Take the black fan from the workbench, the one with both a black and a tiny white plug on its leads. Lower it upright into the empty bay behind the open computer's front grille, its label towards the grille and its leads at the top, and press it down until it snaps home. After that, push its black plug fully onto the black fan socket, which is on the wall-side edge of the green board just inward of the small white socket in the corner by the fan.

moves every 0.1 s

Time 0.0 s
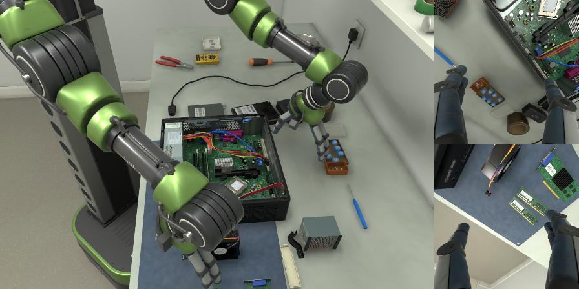C544 R488657328500600500577500436126t500425646i512574647m488574647e439571369 L559657412500600500424500564126t500575645i512426647m488426647e510571453

R499499501t500501500i500499500m500499500 L499499501t500499500i500501500m500501500
R500499499499496497500t500509500i500491500m500491500 L499499495498498499500t500491500i500509500m500509500
R502499495498491491500t500512500i500488500m500488500 L500499485494494497500t500488500i500512500m500512500
R502499492497485488500t500511500i500489500m500489500 L499499476491491496500t500493500i500503500m500503500
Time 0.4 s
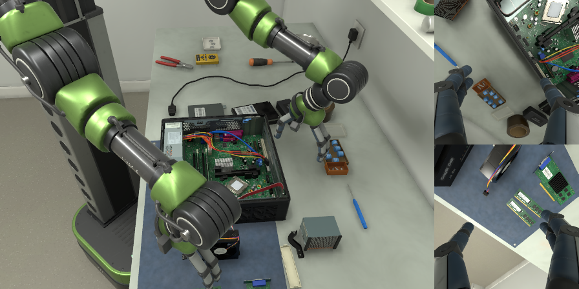C544 R489657327504600499579497439116t500433646i512566647m488566647e438572370 L559657410501600498422502563117t500568646i512434647m488434647e510571453

R501499490498482487500t500510499i500490499m500490499 L497498472489488496500t500490502i500507501m500507501
R500498491499480488500t500511500i500489500m500489500 L495496471489487497500t500497500i500503500m500503500
R499498492500479489500t500511500i500489500m500489500 L494495472490487498500t500490501i500509501m500509501
R498498494500479490500t500512500i500488500m500488500 L493494472490487499500t500478501i500517502m500517502
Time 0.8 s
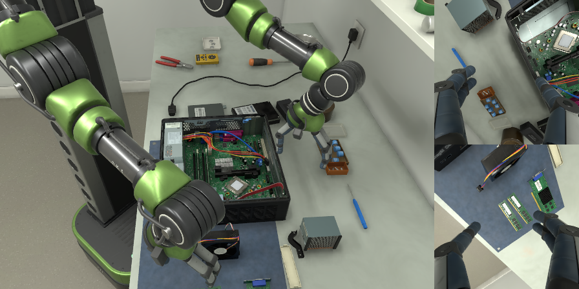C544 R490657323520598502591482462087t500447646i512551647m488551647e432577372 L558656398507599485413513547099t500558647i512441648m488441648e508572453

R499498494500478491500t500511500i500489500m500489500 L492493473490487500500t500497500i500502500m500502500
R498498495500478493500t500511500i500489500m500489500 L491491473490486502500t500509498i500495498m500495498
R498498496500478493500t500511500i500488500m500488500 L490490474491486503500i500491498m500491498
R497498497500478494500t500512500i500488500m500488500 L489489475491487503500
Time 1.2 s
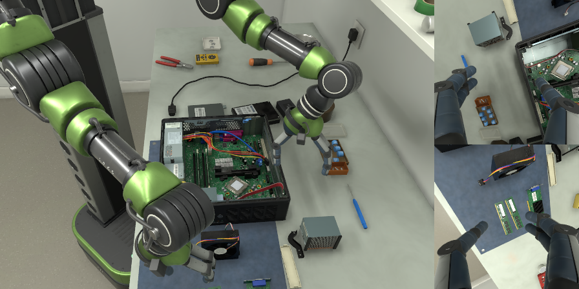C544 R490656321528596509595473487060t500461646i512538647m488538647e430579373 L556654388508597475406516530103t500561646i512440647m488440647e506574453

R497498498500478494500t500512500i500488500m500488500 L488489476491487504500
R497498499500477495500t500512500i500488500m500488500 L487488476491487505500t500501500
R497499500500477496500t500513500i500487500m500487500 L487486476491487506500
R497499501500477496500t500505499i500496499m500496499 L486486477492487507500
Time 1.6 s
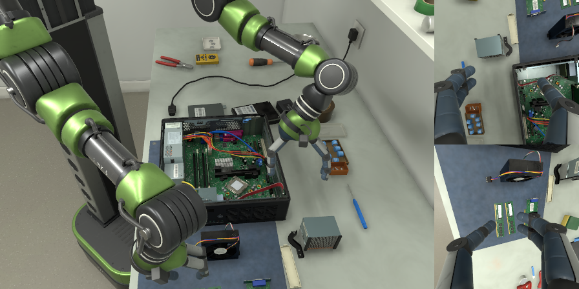C544 R489656321530594518593467514031t500476646i512524647m488524647e428580373 L551649379507594467402512513106t500563645i512440647m488440647e504575454

R497500502500477497500t500516494i500487496m500487496 L485485478492487507500
R496500503500477497500t500505499i500497499m500497499 L484484479492488508500
R496500504500477498500t500514495i500489497m500489497 L484483480493488509500
R496500504500477498500t500496503i500502502m500502502 L487485485494491508500
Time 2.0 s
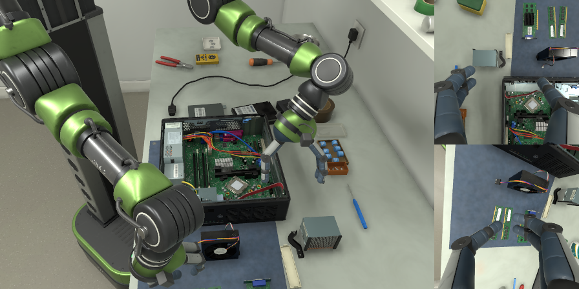C544 R488656322527593526585464540012t500487642i512516644m488516644e427581374 L546644371504592460400503497106t500563646i512440647m488440647e501577455

R497501505500477499500t500504500i500496500m500496500 L492492492
R497502506500477500500t500493503i500504502m500504502
R497503507500477500500
R497503508499477500500 L499499501
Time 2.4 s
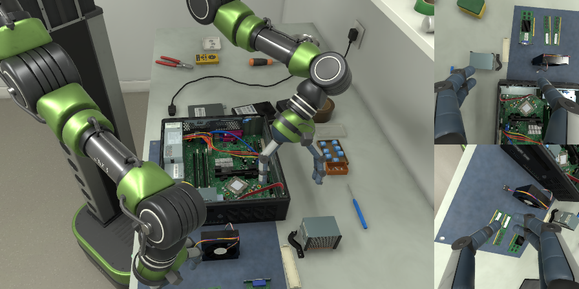C544 R487657324519592533570464562019t500481645i512518646m488518646e427581375 L545643369502591458400500494106t500563646i512440647m488440647e501578455

R497503509499477501500
R497503509499477502500
R498503509499477502500
R498504510500477502500
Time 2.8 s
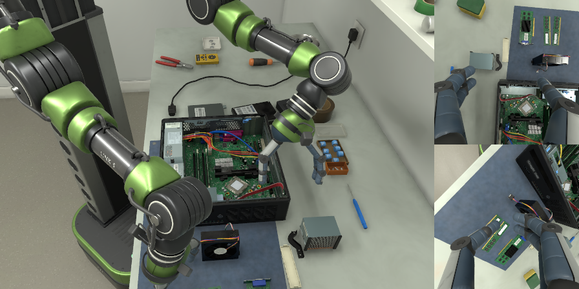C544 R486659327507593536550465579021t500480645i512519646m488519646e427582377 L545643369502591458400500494106t500563646i512440647m488440647e501578455

R499504510499477503500
R498505510499477503500
R499505511499477503500
R499506512499477504500
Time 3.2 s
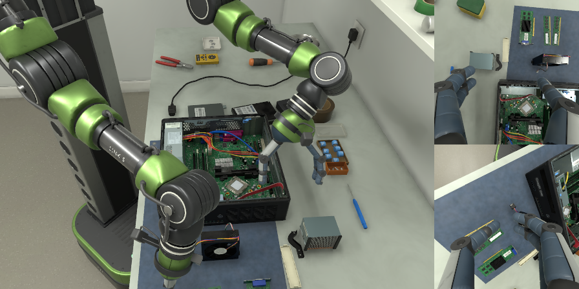C544 R485661330493593535527468591021t500480645i512519646m488519646e428583379 L545643369502591458400500495106t500563646i512440647m488440647e501578455

R499506512499477504500
R499506512498477505500
R500506512498477505500
R501506512498477505500
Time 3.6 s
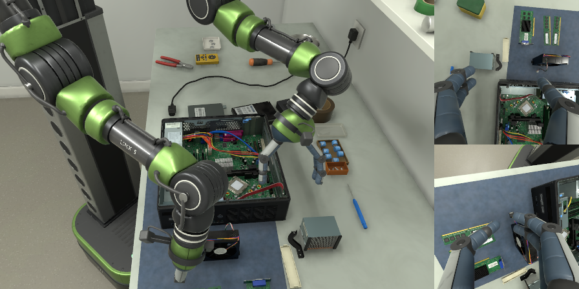C544 R485663334478593529502470595021t500480645i512519646m488519646e429583382 L545643369502591458400500495106t500563646i512440647m488440647e501578455

R501506513498478506500
R501506513498478506500
R501506512498478506500
R502506512498478506500
